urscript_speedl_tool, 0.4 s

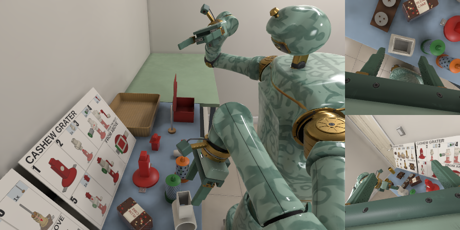R 70 172 731, -66 15 -73, -66 35 67, 110. L 49 444 359, -35 94 -4, -12 0 99, 68. Base. Camera 1436, -1 53 85, 100 1 0

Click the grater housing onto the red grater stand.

speedl(in_tool([0.000, 0.000, 0.000, 0.00, 0.00, 0.00]), a=5) # right
rq_move(0) # right
speedl(in_tool([0.003, 0.000, 0.069, 0.00, 0.00, 0.00]), a=5) # left
rq_move(98) # left
set_base([0.000, 0.000, 0.000])
